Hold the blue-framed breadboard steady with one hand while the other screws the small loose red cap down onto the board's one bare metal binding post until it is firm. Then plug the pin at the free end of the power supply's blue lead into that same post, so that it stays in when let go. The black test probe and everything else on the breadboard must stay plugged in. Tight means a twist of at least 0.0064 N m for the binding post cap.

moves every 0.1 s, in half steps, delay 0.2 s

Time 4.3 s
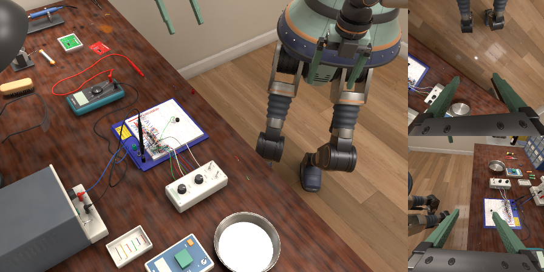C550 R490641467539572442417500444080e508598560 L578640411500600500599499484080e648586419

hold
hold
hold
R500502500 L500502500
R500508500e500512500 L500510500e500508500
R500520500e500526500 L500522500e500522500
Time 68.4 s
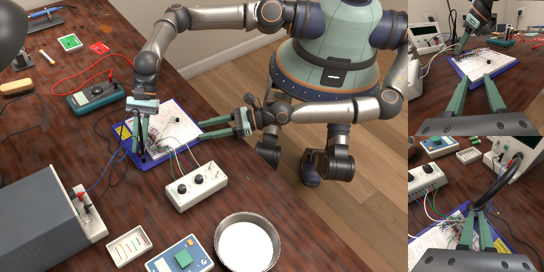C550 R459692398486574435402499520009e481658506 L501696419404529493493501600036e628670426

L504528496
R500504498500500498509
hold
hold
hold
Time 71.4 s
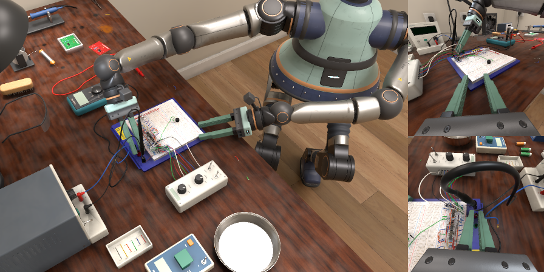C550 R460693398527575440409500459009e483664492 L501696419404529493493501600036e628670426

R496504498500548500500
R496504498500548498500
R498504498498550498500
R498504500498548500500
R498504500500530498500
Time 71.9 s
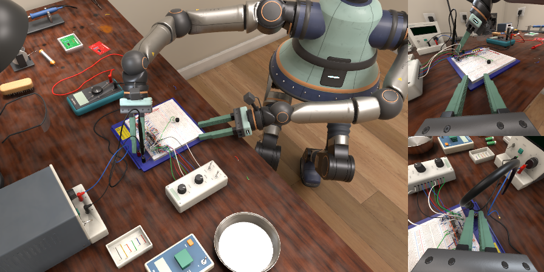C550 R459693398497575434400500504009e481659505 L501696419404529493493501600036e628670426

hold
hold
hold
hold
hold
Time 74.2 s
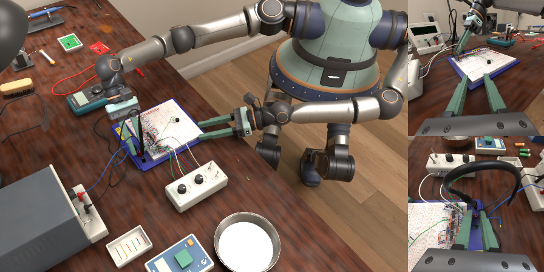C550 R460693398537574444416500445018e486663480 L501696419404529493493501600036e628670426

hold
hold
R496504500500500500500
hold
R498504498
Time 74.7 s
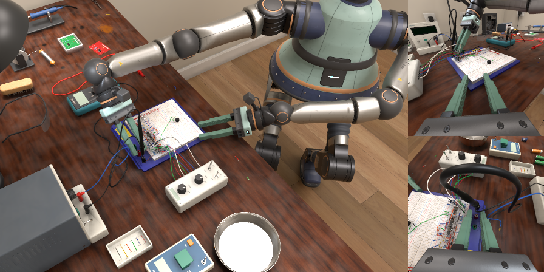C550 R461693398543575450424500435018e488659473 L501696419404529493493501600036e628670426

hold
R498504498500500500491
hold
R496504498500504500500
R496506498500516500497
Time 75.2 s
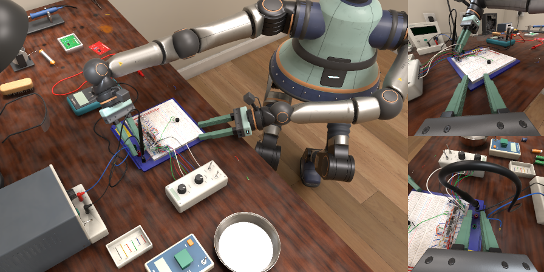C550 R460693398543575449424500435011e488659473 L501696419404529493493501600036e628670426

R496506498500528500500
R496506500500536500500
R496506500500542500500
R496506500502546500500
R498506500502548498500
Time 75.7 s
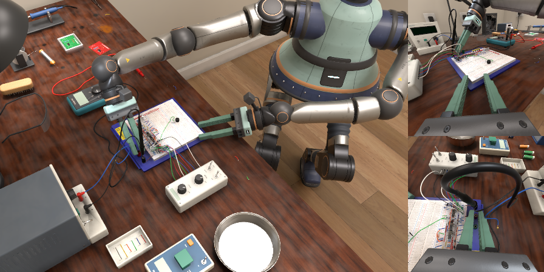C550 R460693397531574441412499453009e483665490 L501696419404529493493501600036e628670426

R498506500500550498500
R498506500500550498500
R500506500500548498500
R500506500502548498500
R500506500502542498500
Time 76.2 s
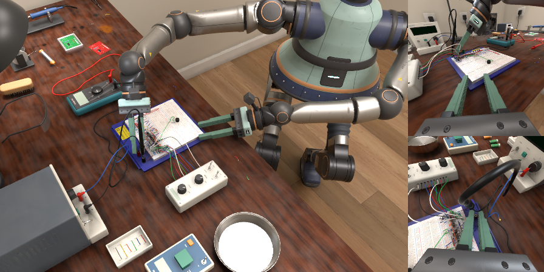C550 R459692397501574433400499497009e481660505 L501696419404529493493501600036e628670426

R500506500500524498500
hold
R502506500502500498500
hold
hold
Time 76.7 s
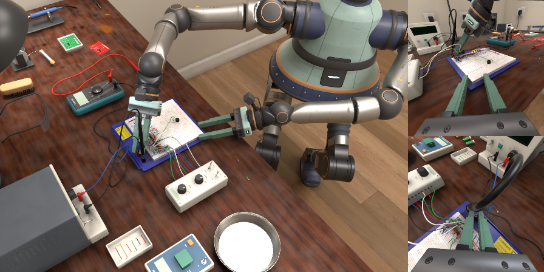C550 R459693397485574434402499522009e481659506 L501696419404529493493501600036e628670426

R498502500500500500500
hold
hold
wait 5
R498502500500500500509
hold
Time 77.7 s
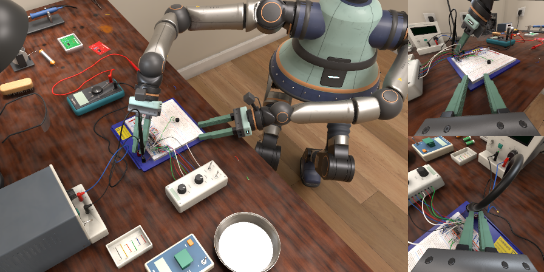C550 R459692397485574434402499522009e481659506 L501696419404529493493501600036e628670426

hold
R500504498
R498504498500498500500
R502506500504478496500
R504506502504454496500
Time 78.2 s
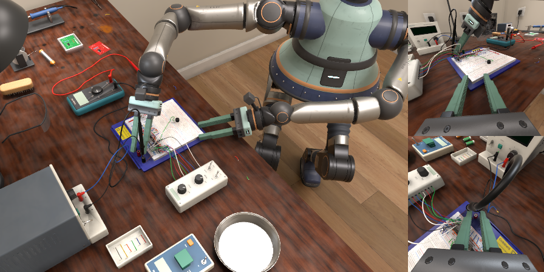C550 R459692397485574434402499521018e481659506 L501696419404529493493501600036e628670426

R504506500502442496500
R500504500502438498500
R500502498500436500500
R500502498500438502500
R500504500500446502500
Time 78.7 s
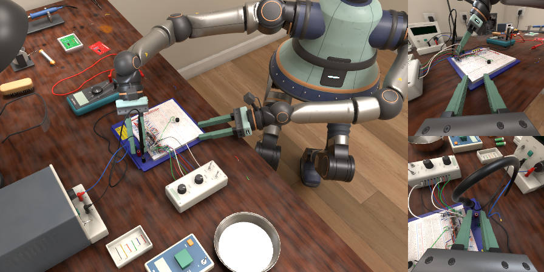C550 R460693398520575437404501471018e482664496 L501696419404529493493501600036e628670426

R500506500502458500500
R498504500502464500500
R500504500502472500500
R498504502500486502500
R496504500500496502500
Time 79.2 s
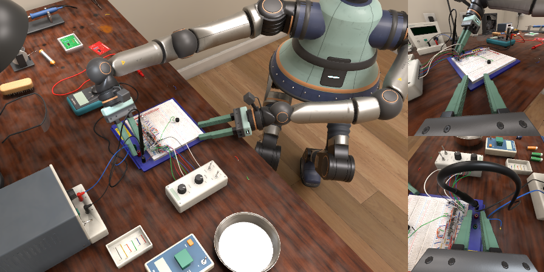C550 R461693398543575450423501436018e488659474 L501696419404529493493501600036e628670426

R496504500
hold
hold
hold
hold
R496504500
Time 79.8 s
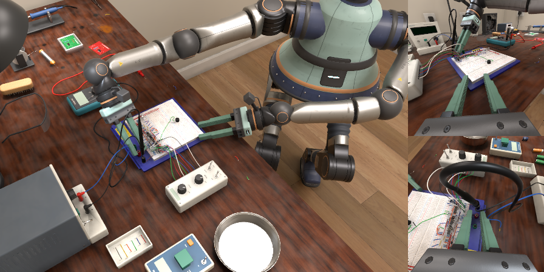C550 R461693398543575450424500435018e488659473 L501696419404529493493501600036e628670426

hold
R498502498
hold
hold
R498504498500500498491
R496502496498502498500
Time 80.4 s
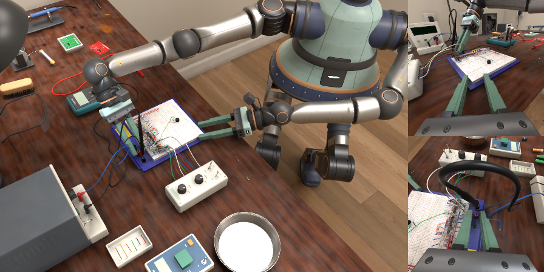C550 R460693398543575450424500435018e488658473 L501696419404529493493501600036e628670426

R496502494498514500500
R498504496500526500497
R498504496500532500500
R498504496500538500500
R498504498500546500500
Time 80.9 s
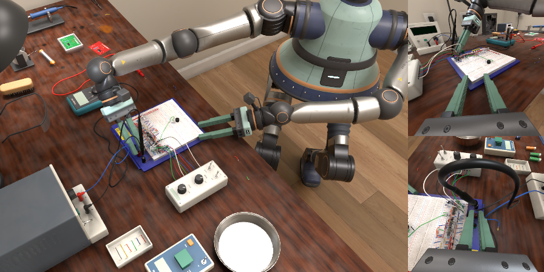C550 R460693398537575445417500445010e485664483 L501696419404529493493501600036e628670426

R498504498498550498500
R498504498498550498500
R498504498500548498500
R500504500502548498500
R500504500500530498500
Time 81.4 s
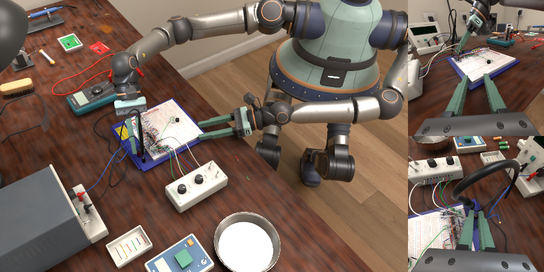C550 R459692397509574434401500486010e481662502 L501696419404529493493501600036e628670426

hold
hold
R502504500502500498508
hold
hold
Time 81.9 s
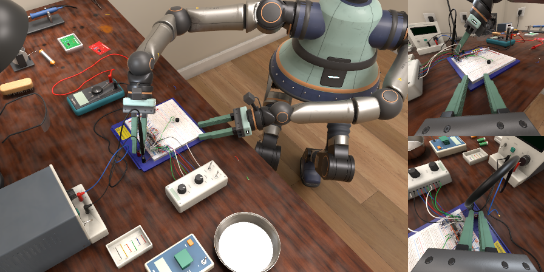C550 R459692397497574433400500504010e481660505 L501696419404529493493501600036e628670426

hold
R498502498500496500500
R498504500502480500500
R498504500504462498500
R500504500502452498500
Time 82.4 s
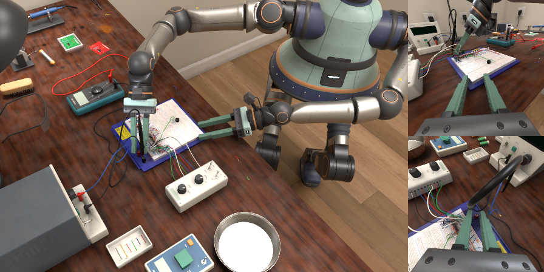C550 R460693397499574433400500501018e481661504 L501696419404529493493501600036e628670426

R502502500500450500500
R500502500500450500500
R500504498502452500500
R500504498502456500500
R498504500500460500500
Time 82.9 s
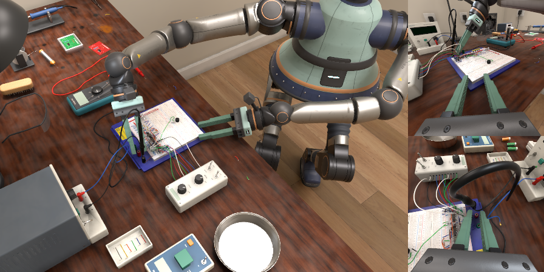C550 R460693398528575440409501458018e484665487 L501696419404529493493501600036e628670426

R498504502500466500500
R500504500502482502500
hold
R496504500
hold
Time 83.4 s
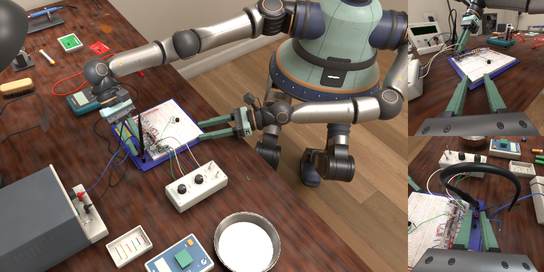C550 R461693398544575450424501435018e488659473 L501696419404529493493501600036e628670426

R498504500500500498491
R496504498
R494502498498500500500
R496504498498510500500
R494504498498524500500
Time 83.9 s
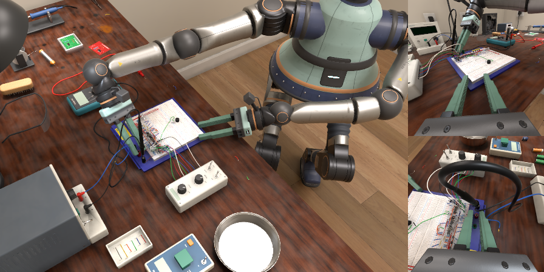C550 R460693398544575450424501435010e489658472 L501696419404529493493501600036e628670426

R496504500500530500500
R496504498500536500500
R496506498500544500500
R498504498500538498500
R498504498500520498500
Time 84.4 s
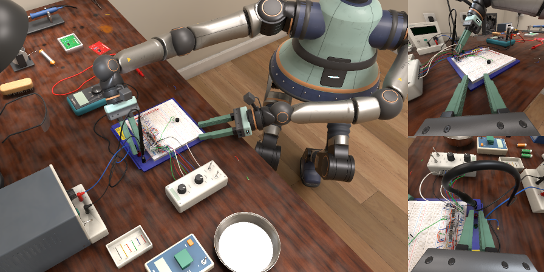C550 R460692398529574440410500456010e483665491 L501696419404529493493501600036e628670426

hold
hold
R500504500500500500509
hold
hold
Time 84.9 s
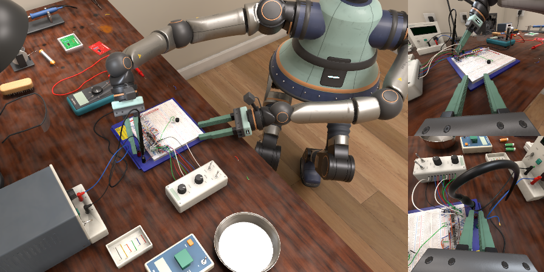C550 R460692398521574436405500469010e482665495 L501696419404529493493501600036e628670426

hold
R496504498500496498500
R498504498502482500500
R500504500502464500500
R500504500502456500500
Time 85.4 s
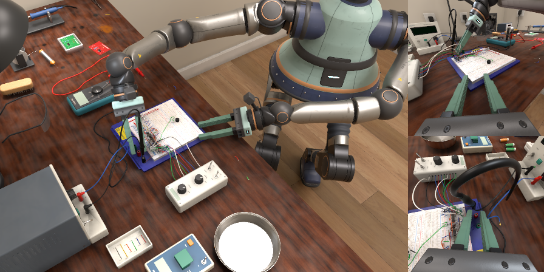C550 R459693398523574437406500466019e483665492 L501696419404529493493501600036e628670426

R500504498500458500500
R502502498500474500500
R500502500
hold
hold
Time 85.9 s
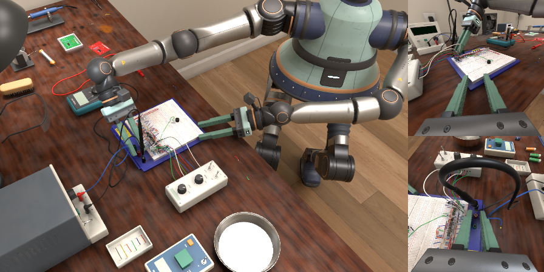C550 R460693398541574447421500439019e487662477 L501696419404529493493501600036e628670426

hold
hold
R498502500500500500495
R496496502500504500500
R494490504502510500500
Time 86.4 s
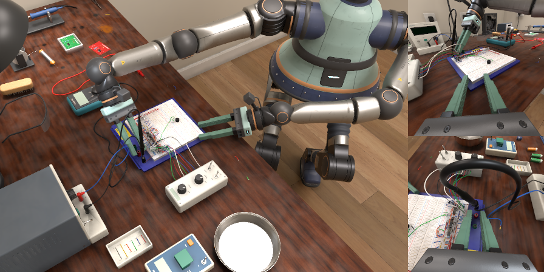C550 R460693398541574447421500439019e487662477 L501696419404529493493501600036e628670426

R490486510502516500500
R485484516502520500500
R477484525504524502500
R471486529508528502500
R461494521508532502500
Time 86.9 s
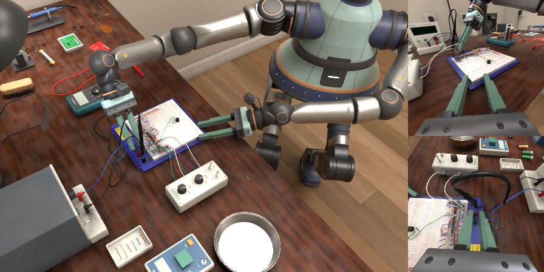C550 R458689401533576444413500450014e484662487 L501696419404529493493501600036e628670426

R454502506508532504500
R452510494512526504500
R453512484512520502500
R467518475508510502500
R481522471506502502500
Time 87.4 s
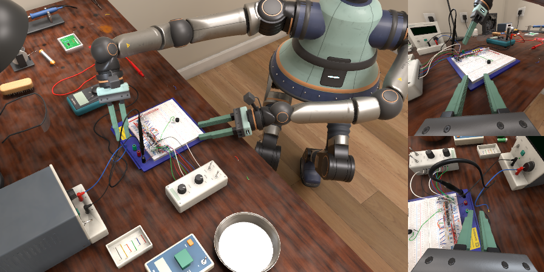C550 R447688404515582444403501474014e484660485 L501696419404529493493501600036e628670426

R487520474
R493516480502500502500
R496510490
hold
hold
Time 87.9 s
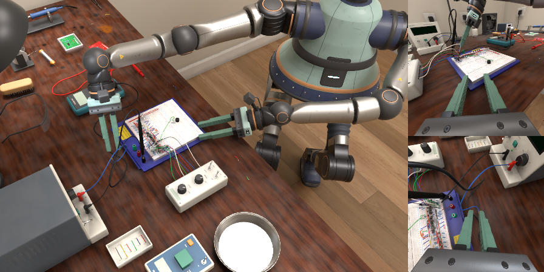C550 R443692398513584447403500477014e487657476 L501696419404529493493501600036e628670426

R498504498
hold
R496504496
R494506492502502502500
R492512488502504502500
R492516486502504502500
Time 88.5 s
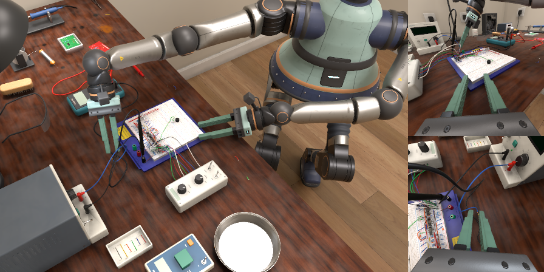C550 R442692397512584447403499477014e488657474 L501696419404529493493501600036e628670426

R493518484502504502500
R497516484502502502500
R498516488
R498514490
R498512492
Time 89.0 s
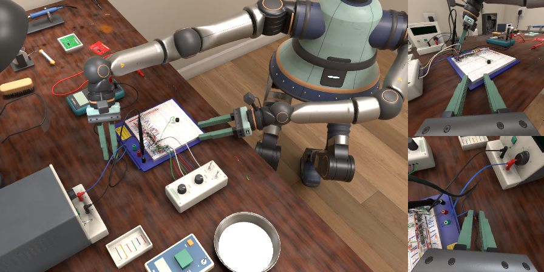C550 R442696393509585448402498480014e490656470 L501696419404529493493501600036e628670426

R500512494
R500512498
R498510500
R498508500
R498506498
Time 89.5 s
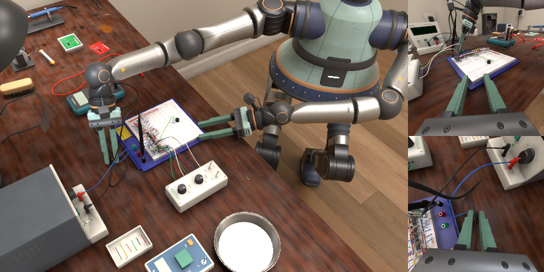C550 R442698392509585448402498480014e490656469 L501696419404529493493501600036e628670426

hold
hold
hold
R498498500
R498492502502498502500
